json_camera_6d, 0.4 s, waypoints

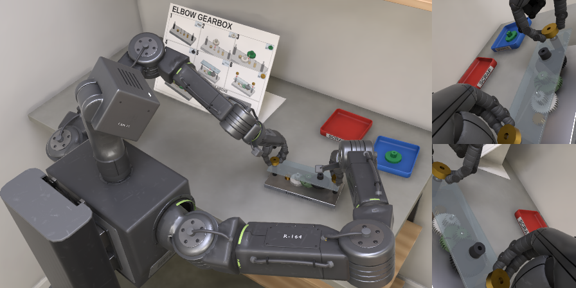R 314 88 1307, 9 73 67, 2 -68 74, 18, tips 12 25 104, 21 55 105, 5 55 105, -8 33 49, -18 34 44. L 158 45 1374, 8 73 68, -88 38 -30, 18, tips 12 -25 104, 20 -56 105, 5 -55 105, -9 -35 48, -18 -34 44. Base. Camera 1909, -8 -72 -69
{"right": {"position": [0.314, 0.088, 1.307], "rotation": [-0.996, 0.054, 0.071, 0.016, -0.678, 0.735], "gripper": 0.018, "thumb": [0.012, 0.025, 0.104], "index": [0.021, 0.055, 0.105], "middle": [0.005, 0.055, 0.105], "ring": [-0.008, 0.033, 0.049], "little": [-0.018, 0.034, 0.044]}, "left": {"position": [0.158, 0.045, 1.374], "rotation": [0.475, 0.570, -0.671, -0.876, 0.376, -0.302], "gripper": 0.018, "thumb": [0.012, -0.025, 0.104], "index": [0.020, -0.056, 0.105], "middle": [0.005, -0.055, 0.105], "ring": [-0.009, -0.035, 0.048], "little": [-0.018, -0.034, 0.044]}, "base": [0.000, 0.000, 0.000]}

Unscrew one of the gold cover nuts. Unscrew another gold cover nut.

{"right": {"position": [0.313, 0.087, 1.308], "rotation": [-0.594, 0.588, -0.549, -0.800, -0.362, 0.478], "gripper": 0.003, "thumb": [0.014, 0.044, 0.097], "index": [0.019, 0.045, 0.102], "middle": [0.005, 0.044, 0.101], "ring": [-0.008, 0.034, 0.048], "little": [-0.018, 0.034, 0.043]}, "left": {"position": [0.159, 0.045, 1.373], "rotation": [0.990, 0.024, -0.141, -0.119, 0.687, -0.717], "gripper": 0.003, "thumb": [0.014, -0.043, 0.098], "index": [0.019, -0.047, 0.102], "middle": [0.004, -0.047, 0.101], "ring": [-0.009, -0.036, 0.047], "little": [-0.018, -0.035, 0.043]}, "base": [0.000, 0.000, 0.000]}
